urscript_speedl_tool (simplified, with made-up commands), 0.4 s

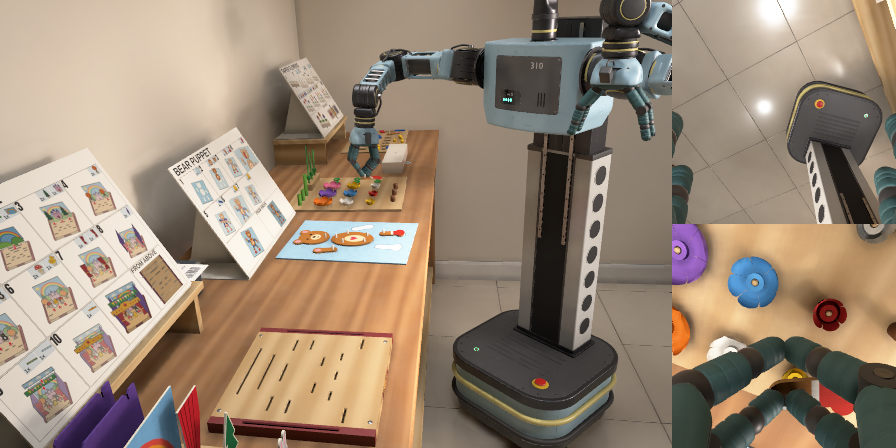R 49 465 1606, -9 100 -2, 97 9 22, 0, tips 19 -6 130, 19 7 130, -19 8 131, -19 -8 131. L 514 257 1061, 0 100 0, -78 0 63, 112, tips 19 66 131, 19 -66 131, -19 -66 131, -19 66 131. Base. Camera 1343, -3 37 93, 100 7 0

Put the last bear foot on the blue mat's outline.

right: speedl(in_tool([-0.290, -0.034, 0.015, -0.09, 0.05, 0.59]), a=5)
right: rq_move(255)
right: set_thumb([0.000, 0.000, 0.000])
right: set_index([0.000, 0.000, 0.000])
right: set_middle([0.000, 0.000, 0.000])
right: set_ring([0.000, 0.000, 0.000])
left: speedl(in_tool([0.000, -0.001, 0.000, 0.00, 0.00, 0.00]), a=5)
left: rq_move(0)
left: set_thumb([0.000, 0.000, 0.000])
left: set_index([0.000, 0.000, 0.000])
left: set_middle([0.000, 0.000, 0.000])
left: set_ring([0.000, 0.000, 0.000])
set_base([0.000, 0.000, 0.000])
